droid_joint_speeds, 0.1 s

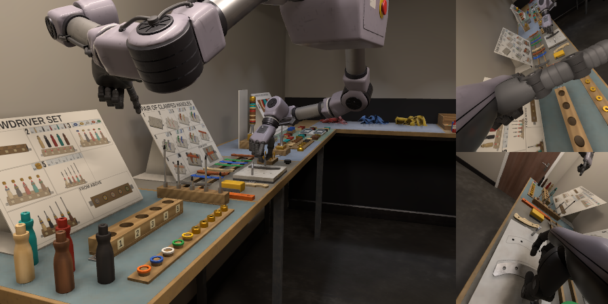R joints -3 37 77 -105 80 78, 364 -338 898, 4 -1 -100, 7 100 -1, 18, tips 16 23 108, 23 69 110, 5 43 74, -11 40 66, -27 38 59. L joints 7 56 108 -102 86 137, 390 329 1117, -8 15 -99, -49 85 17, 75, tips 122 -2 33, 30 -143 97, 5 -41 64, -11 -38 59, -27 -36 55. Torso joints 762. Base. Camera -302 959 1196, 53 -83 -18, -84 -54 0

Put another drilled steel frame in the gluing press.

[0.20, -0.24, 0.38, -0.31, 0.25, 0.51, 0.81, 0.000, 0.000, 0.000, 0.000, 0.000, 0.000, 0.000, 0.000, 0.000, 0.000, 0.000, 0.000, 0.000, 0.000, 0.000, 0.00, 0.00, 0.00, 0.00, 0.00, 0.00, 0.22, 0.000, 0.000, 0.000, 0.000, 0.000, 0.000, 0.000, 0.000, 0.000, 0.000, 0.000, 0.000, 0.000, 0.000, 0.000, -0.001, 0.000, 0.000, 0.00]
